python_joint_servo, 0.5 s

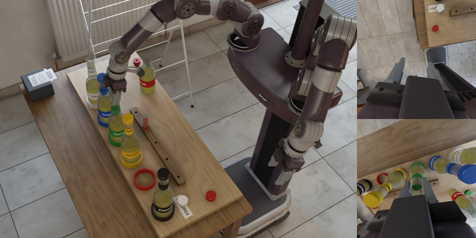R joints 6 51 10 68 0 41 2, 609 -245 278, 17 -2 -98, -13 -99 0, 32. L joints 41 -4 35 119 24 27 -82, 305 346 336, 19 -8 -98, -35 -94 1, 60. Torso joints 870. Base. Camera 986 795 1478, -35 -53 -77, -86 51 4
right.servo_j([0.102, 0.887, 0.170, 1.190, -0.001, 0.719, 0.028])
right.gripper.move(0.032)
left.servo_j([0.715, -0.076, 0.607, 2.079, 0.415, 0.471, -1.437])
left.gripper.move(0.060)
torso.move(0.870)
base.move(0.000, 0.000, 0.000)

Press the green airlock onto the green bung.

right.servo_j([0.103, 0.912, 0.177, 1.178, -0.001, 0.699, 0.028])
right.gripper.move(0.023)
left.servo_j([0.714, -0.075, 0.607, 2.079, 0.415, 0.470, -1.436])
